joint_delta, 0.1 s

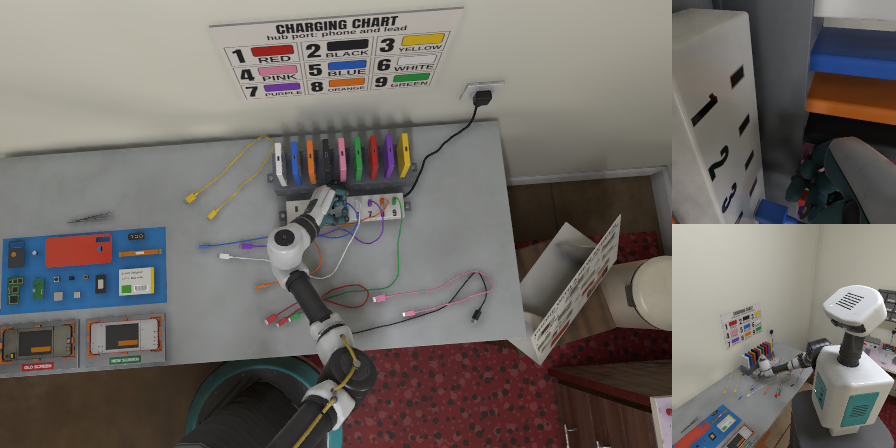R joints -13 45 73 -22 -67 44, 240 -701 875, -54 -61 -58, 73 -68 4, 11, tips 17 29 106, 17 67 106, 7 43 74, -10 41 64, -22 39 58. Torso joints 430. Base. Camera 82 -497 2091, 12 -12 -99, -74 -67 -1

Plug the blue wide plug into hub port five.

R507495493460487501499t500500500i500498501m500501500r500500502l501500502 B500500500
